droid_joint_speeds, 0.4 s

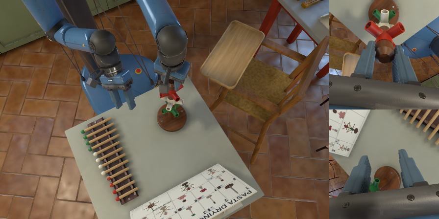R joints 7 -8 131 -20 -90 -111, 453 -338 1059, 47 -40 -79, -88 -23 -41, 48. L joints -41 62 41 0 -102 137, 570 -217 1124, 0 0 -100, -100 -10 0, 31. Torso joints 792. Base. Camera 764 -556 1859, -21 31 -93, 86 50 -3

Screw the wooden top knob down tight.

[0.00, 0.00, 0.00, 0.00, 0.00, 0.00, 0.49, -0.01, -0.01, 0.02, -0.01, -0.01, -2.08, 0.78, 0.000, 0.000, 0.000, 0.000]
